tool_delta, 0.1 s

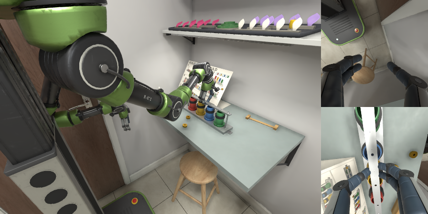R 251 500 854, -4 100 0, -84 -3 -54, 14, tips 0 -16 145, 12 14 146, -12 14 147. L -267 624 825, 7 99 8, -10 -7 99, 56, tips 0 37 145, 12 -36 147, -12 -37 147. Base. Camera 1484, -4 52 85, 100 8 0

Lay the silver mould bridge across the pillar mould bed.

R500499502500500500486t500522490i500478489m500477489 L500500500500500500501t500500500i500500500m500500500 B500500500
